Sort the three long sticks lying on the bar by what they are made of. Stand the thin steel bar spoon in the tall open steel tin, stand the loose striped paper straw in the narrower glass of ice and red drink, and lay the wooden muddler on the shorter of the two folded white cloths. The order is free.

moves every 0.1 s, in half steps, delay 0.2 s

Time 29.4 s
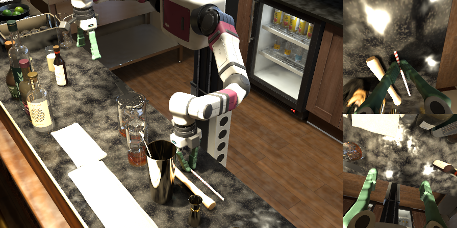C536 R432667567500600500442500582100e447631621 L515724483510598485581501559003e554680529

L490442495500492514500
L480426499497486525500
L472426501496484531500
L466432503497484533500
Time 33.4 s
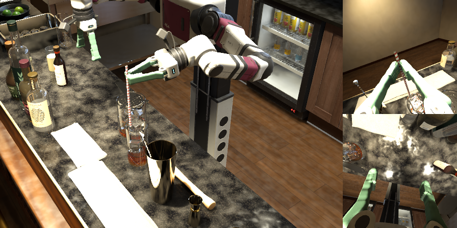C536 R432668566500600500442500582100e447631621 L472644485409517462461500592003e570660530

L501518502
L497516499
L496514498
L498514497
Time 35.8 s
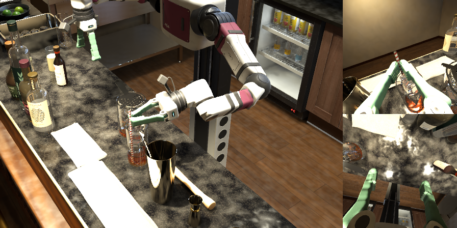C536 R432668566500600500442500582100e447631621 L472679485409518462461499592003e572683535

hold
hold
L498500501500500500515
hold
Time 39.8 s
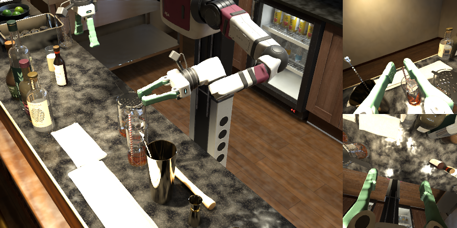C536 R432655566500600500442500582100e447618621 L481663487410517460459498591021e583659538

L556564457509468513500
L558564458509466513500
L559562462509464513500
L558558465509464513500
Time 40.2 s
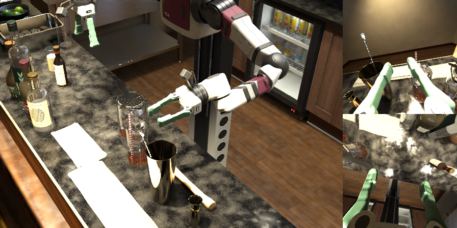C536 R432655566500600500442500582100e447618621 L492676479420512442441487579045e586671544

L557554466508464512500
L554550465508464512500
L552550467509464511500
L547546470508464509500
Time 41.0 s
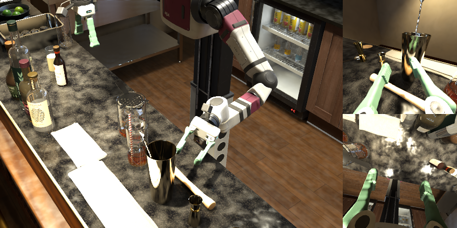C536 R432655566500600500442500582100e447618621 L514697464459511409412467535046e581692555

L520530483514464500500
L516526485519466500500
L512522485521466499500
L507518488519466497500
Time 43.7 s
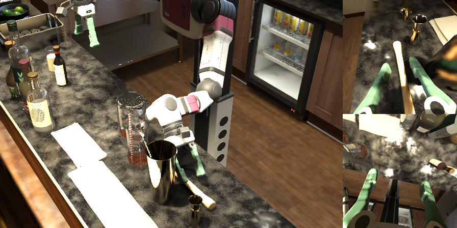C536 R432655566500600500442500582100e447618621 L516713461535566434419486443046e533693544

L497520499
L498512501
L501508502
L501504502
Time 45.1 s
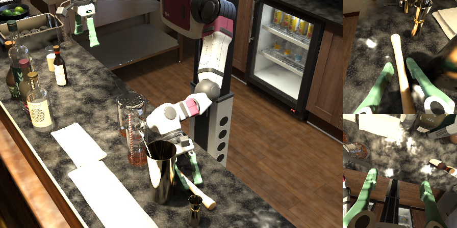C536 R432655566500600500442500582100e447618621 L516720461535567434419486443023e532694545

hold
hold
hold
hold
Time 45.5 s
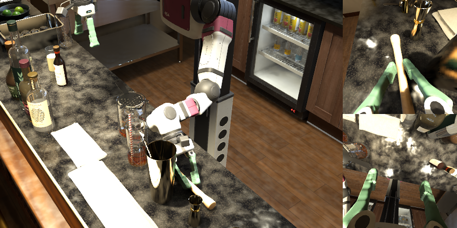C536 R432655566500600500442500582100e447618621 L516720461535567434419486443016e532694545

L501474502
L502444503497502499500
L509420506489504502500
L512404511484506505500
L500398519482506505500
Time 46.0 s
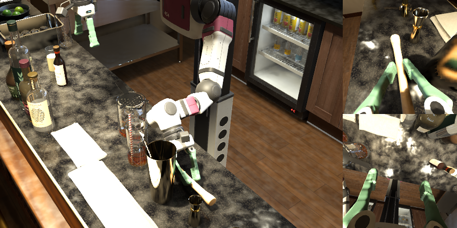C536 R432655566500600500442500582100e447618621 L516714461534566433419486444016e534693544

L481400526479508504500
L465406534477508505500
L455412541477510508500
L445418544476512511500
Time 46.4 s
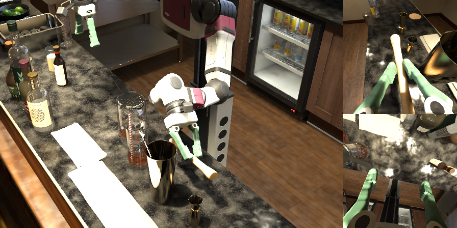C536 R432655566500600500442500582100e447618621 L515691466527556421416473453016e539692542

L439424546476514511500
L433432548477514512500
L426438547478516514500
L419448547481518515500
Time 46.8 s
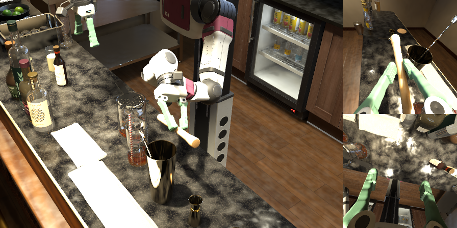C536 R432655566500600500442500582100e447618621 L502674476515543411415460467016e529694546

L413456549483520514500
L408466549484520512500
L407478548487520513500
L405496544490520511500
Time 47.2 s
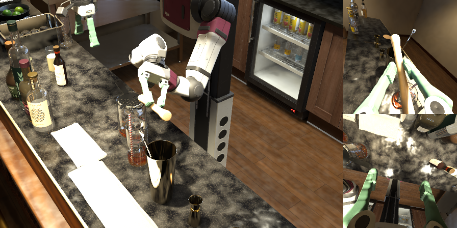C536 R432655566500600500442500582100e447618621 L485663487498531405416447484016e513696556

L405512542494520509500
L405526537497520507500
L407540533500518504500
L410552529504516502500
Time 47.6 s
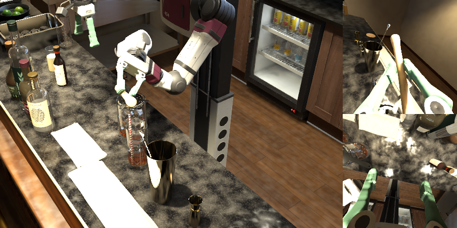C536 R432655566500600500442500582100e447618621 L464663496483524404419441499016e502698570

L414558524504514500500
L420568520508510497500
L427576516514506496500
L437586509518502491500
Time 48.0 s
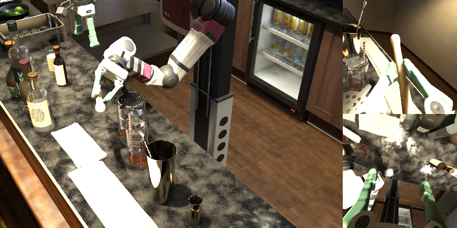C536 R432655566500600500442500582100e447618621 L444674503473526407420440506016e498697579

L448594505521498489500
L458594505525492487500
L469590511527486483500
L479582518527482483500
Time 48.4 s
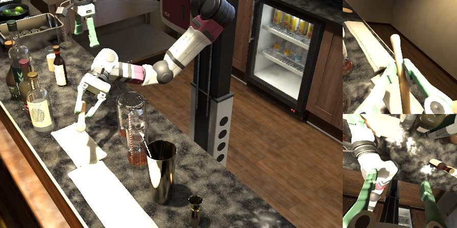C536 R432655566500600500442500582100e447618621 L432690505475538411417445500016e494694579

L488572522527482483500
L496554524521486484500
L503536519516488488500
L505518511
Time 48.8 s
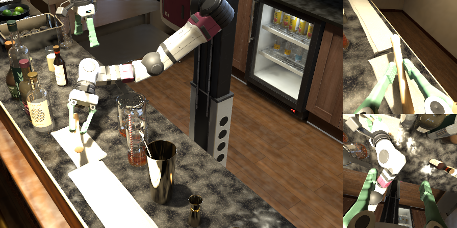C536 R431655566500600500442500582100e447618621 L426710509494558419411460478016e484681578

L504504502504498500500
hold
L500498500
L498500501
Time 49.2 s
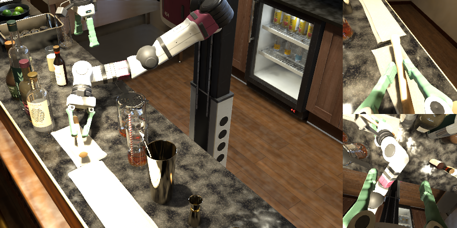C536 R432655566500600500442500582100e447618621 L427713511499563422411464472016e482678578

L493506504
L492514505
L493520504
L498520501
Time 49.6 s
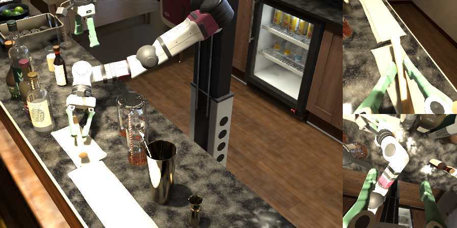C536 R432655566500600500442500582100e447618621 L426714511499563422411464472016e481677578

L500518500
L502516499
L500508500
hold
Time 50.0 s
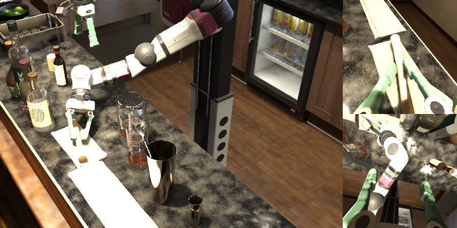C536 R432655566500600500442500582100e447618621 L425719511499563422411464472016e480675578

hold
L501500502
hold
L500500500500500500523
hold
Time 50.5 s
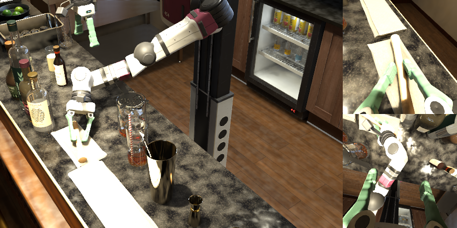C536 R432655566500600500442500582100e447618621 L425719511499563422411464472016e480675578

hold
hold
hold
hold
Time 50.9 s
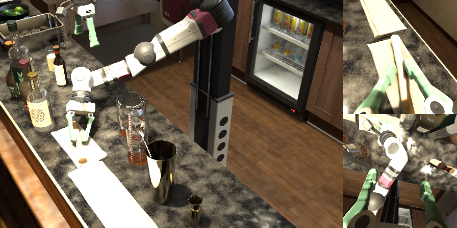C536 R432655566500600500442500582100e447618621 L425720511499563422411464472020e480675578

hold
hold
L502496499
L501480502
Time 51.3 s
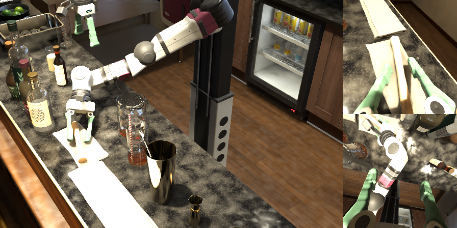C536 R432655566500600500442500582100e447618621 L425719511499562422411464473039e480674578

L504454491500496500500
L512430471499490498500
L521420451496486498500
L529424438494482499500
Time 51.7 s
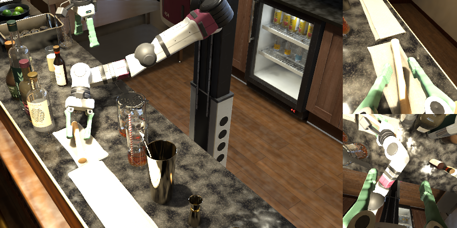C536 R432655566500600500442500582100e447618621 L426712510501563422411464471039e480674576

L537430431494480502500
L541428431493480504500
L543428434490480504500
L544426439487480506500
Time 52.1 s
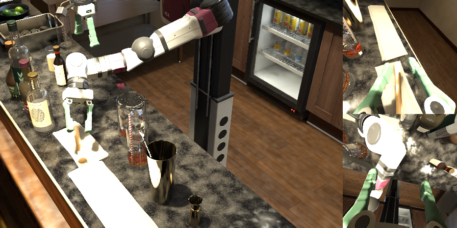C536 R432655566500600500442500582100e447618621 L431697498510560421415463462039e479666570

L545422445485482507500
L545416452485482507500
L546414456484482508500
L547412463484482508500
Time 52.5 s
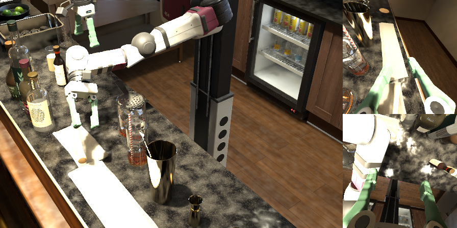C536 R432655566500600500442500582100e447618621 L442679483520553418424455453039e480657561

L546410468482484509500
L545408471482486509500
L549410476482486509500
L551408479482484509500
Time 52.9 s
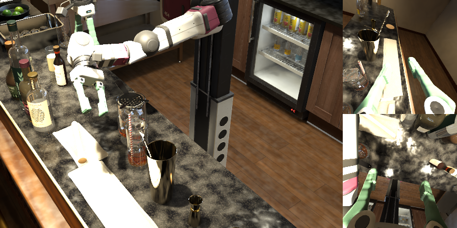C536 R432655566500600500442500582100e447618621 L451662476526546415433445450039e482654557

L550410482481486507500
L552408485479486508500
L555410489479486508500
L556410490479488508500
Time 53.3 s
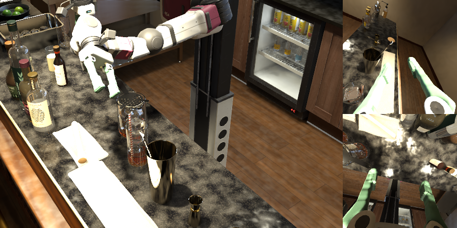C536 R432655566500600500442500582100e447618621 L462642470533536413442434451039e485649551

L557410492479488508500
L558410494477488508500
L553420497478490507500
L543436501482492505500
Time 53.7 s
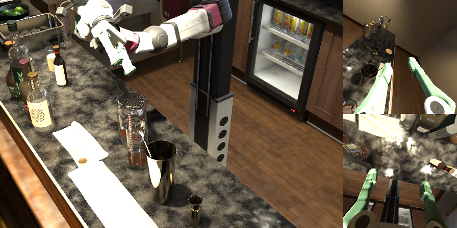C536 R432655566500600500442500582100e447618621 L474622468539525411452424457039e489645547

L527458502488494503500
L511482502
hold
hold
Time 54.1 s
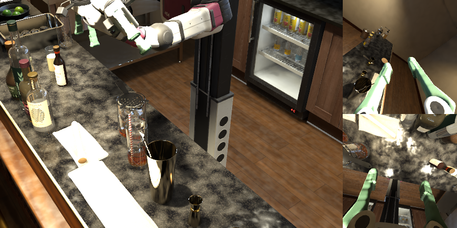C536 R432655566500600500442500582100e447618621 L484607468543515411458416465039e492641543

hold
hold
hold
hold
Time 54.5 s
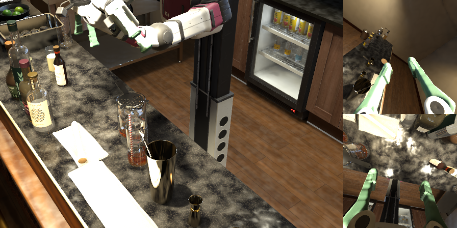C536 R432655566500600500442500582100e447618621 L483607468543515411458416465039e492641543

L500500500
hold
hold
hold
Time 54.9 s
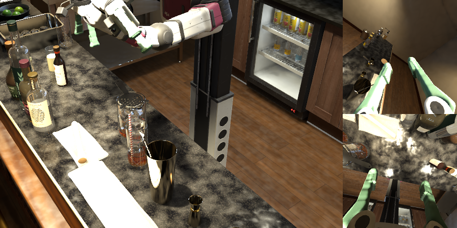C536 R432655566500600500442500582100e447618621 L483608468543515411458416465039e492641543

hold
hold
hold
hold
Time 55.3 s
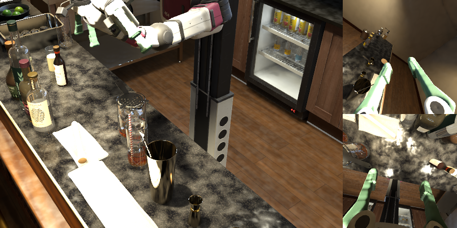C536 R432655566500600500442500582100e447618621 L483608468543515411458416465039e492641543

done
